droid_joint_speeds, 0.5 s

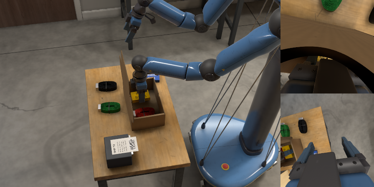R joints 8 20 102 4 -98 -7, 618 -281 210, 42 0 -91, 0 -100 0, 94. L joints -21 32 59 0 -91 26, 583 19 56, 0 0 -100, 9 -100 0, 54. Torso joints 737. Base. Camera 687 1155 1351, -6 -66 -75, -99 11 -1

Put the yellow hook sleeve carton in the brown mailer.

[0.00, 0.00, 0.00, 0.00, 0.00, 0.00, 0.00, 0.01, 0.04, -0.29, 0.01, 0.24, -0.02, 0.45, 0.000, 0.000, 0.000, 0.000]
